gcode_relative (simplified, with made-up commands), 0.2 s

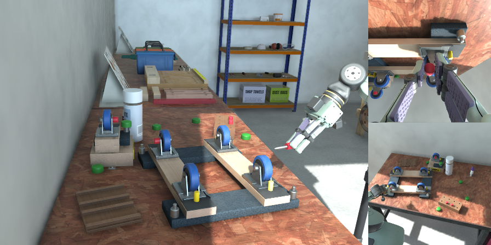R 628 175 151, 65 11 -76, -16 99 0, 18. Base. Camera 1087 1064 513, -14 -94 -31, -99 14 3

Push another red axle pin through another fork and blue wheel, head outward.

G91 G1 X7.6 Y13.0 Z-29.5 A0.6 B-2.7 C0.4 S0.0
